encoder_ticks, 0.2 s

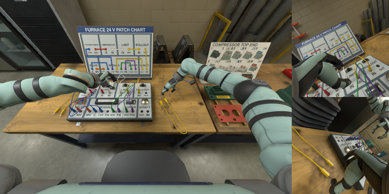R joints 71 43 -73 63 146 -85 -64, 519 -146 77, -1 0 -100, -37 93 0, 36, tips 13 6 94, 13 72 95, 5 36 62. L joints 60 75 -60 130 57 -66 111, 480 171 207, 17 -36 -92, -99 -6 -16, 37, tips 13 -15 104, 20 -64 105, 6 -64 105. Torso joints 287. Base. Head 0 49. Camera 113 0 586, 59 0 -80, 0 -100 0
2860,2538,1214,2767,3710,1077,1320,36,13,6,94,13,72,95,5,36,62,2732,2905,1369,3525,2693,1301,3307,37,13,-15,104,20,-64,105,6,-64,105,287,0,0,2048,2048,2603

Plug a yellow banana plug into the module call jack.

2830,2496,1213,2689,3698,1082,1253,36,13,6,95,13,73,95,5,37,62,2731,2904,1369,3525,2692,1302,3306,37,13,-14,104,20,-64,105,6,-64,105,287,0,0,2048,2049,2602
